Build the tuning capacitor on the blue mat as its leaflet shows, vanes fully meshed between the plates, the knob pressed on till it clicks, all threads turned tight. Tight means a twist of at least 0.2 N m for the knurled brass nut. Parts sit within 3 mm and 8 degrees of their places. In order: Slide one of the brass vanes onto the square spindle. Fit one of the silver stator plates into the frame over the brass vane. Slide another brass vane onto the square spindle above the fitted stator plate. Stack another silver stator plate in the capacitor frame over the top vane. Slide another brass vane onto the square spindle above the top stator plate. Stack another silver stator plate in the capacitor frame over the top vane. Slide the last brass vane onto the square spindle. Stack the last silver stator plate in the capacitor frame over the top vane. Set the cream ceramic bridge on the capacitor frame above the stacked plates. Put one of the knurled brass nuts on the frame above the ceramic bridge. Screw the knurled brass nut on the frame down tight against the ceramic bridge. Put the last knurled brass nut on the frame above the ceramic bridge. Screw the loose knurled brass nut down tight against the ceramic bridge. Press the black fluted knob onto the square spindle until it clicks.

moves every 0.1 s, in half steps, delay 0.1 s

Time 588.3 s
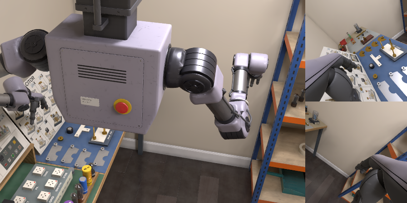C534 R610705582500600500520500598096t515488623i526605624m505606625r484606622l460602603e575682488 L382731562500600500480500402096t515512623i526395624m505394625r484394622l460398603e344647472

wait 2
Rr501490501l500498501
Rr504458494l505476507
Rr505436467l511447495
Rr504447447l512439467
Rr501476456l508460453
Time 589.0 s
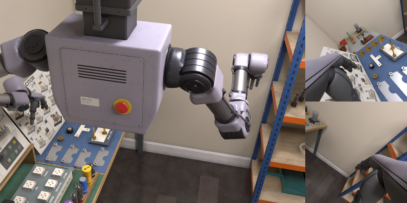C534 R610705582500600500520500598096t515488623i526605624m505606625r488565615l466577610e575682488 L382731562500600500480500402096t515512623i526395624m505394625r484394622l460398603e344647472

Rr500496477l502488464
Rr500499493l499501484
Rr500500495l500501494
R496504491500502500500t500503501i500497501m500496500
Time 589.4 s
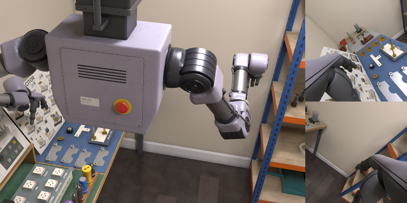C534 R610705582500600500520500598096t515488623i526605624m505606625r489540570l473538563e575682488 L382731562500600500480500402096t515512623i526395624m505394625r484394622l460398603e344647472

R488508479500504500500t500507501i499493501m500493500
R477518454500508500500t500510501i499490501m500490500r500500499l500500499
R464526431500512500500t500511501i499489500m500489500
R456534412500514500500t500511500i499490500m500489500
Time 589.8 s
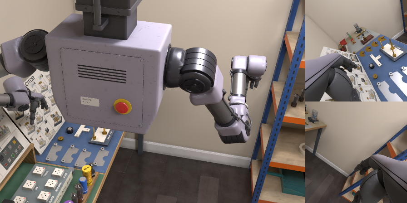C534 R607706578500600500523500597090t515494624i525598626m505600625r489540567l473538560e575684483 L382731562500600500480500402096t515512623i526395624m505394625r484394622l460398603e344647472

R453536408502516500500t500511500i499490500m500489500
R452536403502518500500t500511500i499490500m500489500
R452536405500518500500t500511500i499490500m500489500
R452536405500516500500t500511500i499490500m500489500
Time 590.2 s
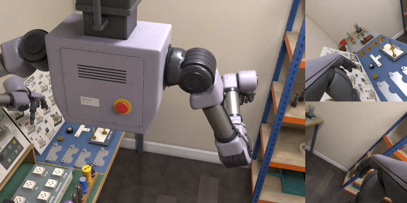C534 R598713559501600501534498594063t515508624i524585626m505586625r489540566l473538560e572690460 L382731562500600500480500402096t515512623i526395624m505394625r484394622l460398603e344647472

R452538405500516500500t500510500i500496500m500495500
R452538405500516500500t500502500i500495500m500495500
R450538405500518500500t500502500i500496500m500497500
R452538405500518500500t500504499i500495499m500496499
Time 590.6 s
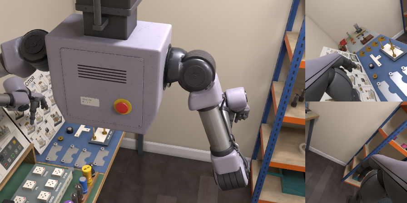C534 R589721539502600502545498589043t515519625i523577626m505577625r489540566l473538560e563692438 L382731562500600500480500402096t515512623i526395624m505394625r484394622l460398603e344647472

R452538403500516500500t501521495i499489498m500490497r500500497l500500498
R452536403500516500500t500501500i500499500m500499500r500501500l500499500
R452536405500516500500i500502501r500500501
R451536407500516500500l500500501
